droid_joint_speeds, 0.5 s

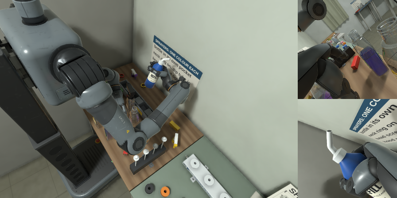R joints 6 33 -5 97 129 -76 25, 466 -115 349, -53 80 27, 80 58 -16, 14, tips 17 28 121, 25 65 122, 6 53 122, -14 59 118. L joints -4 17 -53 114 56 -68 -64, 233 -120 110, -12 -32 -94, 34 88 -34, 96, tips 17 13 122, 29 -106 123, 6 -107 125, -18 -107 121. Torso joints 785. Base. Camera -44 -591 907, 48 43 -77, 74 -66 9

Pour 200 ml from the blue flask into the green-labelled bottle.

[0.30, -0.25, -0.05, -0.81, -0.27, -0.11, -0.71, 1.00, 0.000, 0.000, 0.000, 0.000, 0.000, 0.000, 0.000, 0.000, 0.000, 0.000, 0.000, 0.000, 0.00, 0.00, 0.00, 0.00, 0.00, 0.00, 0.00, 0.00, 0.000, 0.000, 0.000, 0.000, 0.000, 0.000, 0.000, 0.000, 0.000, 0.000, 0.000, 0.000, 0.000, 0.000, 0.000, 0.000]
